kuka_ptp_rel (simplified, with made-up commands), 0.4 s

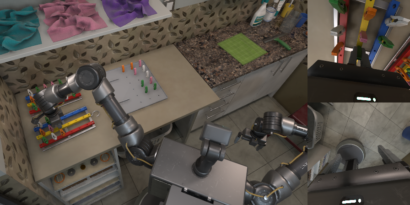R joints 113 40 -95 138 -84 20 -172, 387 -244 882, 0 0 -100, 0 -100 0, 110. L joints 149 40 80 99 47 36 -106, 107 743 911, 0 0 -100, 62 78 0, 11. Torso joints 572. Base. Camera -297 114 1977, 56 16 -81, 34 -94 6

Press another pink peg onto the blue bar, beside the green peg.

L: PTP_REL {A1 0.09, A2 -0.09, A3 -0.08, A4 -0.06, A5 0.04, A6 0.15, A7 0.05}
L: GRIP(30.0)
